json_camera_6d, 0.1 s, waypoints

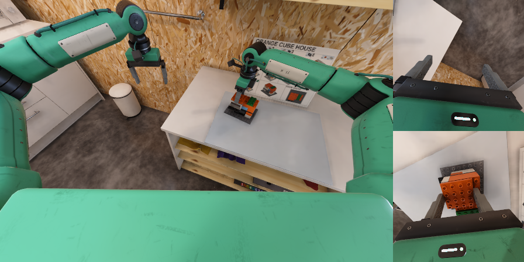R 223 -179 680, 0 56 83, 55 -69 47, 63. L -192 -216 560, 0 57 82, -100 -1 1, 110. Base. Camera 574, 0 -57 -82
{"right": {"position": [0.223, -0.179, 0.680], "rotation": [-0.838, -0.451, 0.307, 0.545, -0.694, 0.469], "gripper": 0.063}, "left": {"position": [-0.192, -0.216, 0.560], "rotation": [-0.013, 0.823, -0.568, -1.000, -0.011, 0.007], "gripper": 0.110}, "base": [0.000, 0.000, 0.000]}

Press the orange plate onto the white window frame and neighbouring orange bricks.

{"right": {"position": [0.224, -0.178, 0.682], "rotation": [-0.839, -0.449, 0.308, 0.544, -0.695, 0.469], "gripper": 0.053}, "left": {"position": [-0.191, -0.216, 0.560], "rotation": [-0.013, 0.823, -0.568, -1.000, -0.011, 0.007], "gripper": 0.110}, "base": [0.000, 0.001, 0.000]}
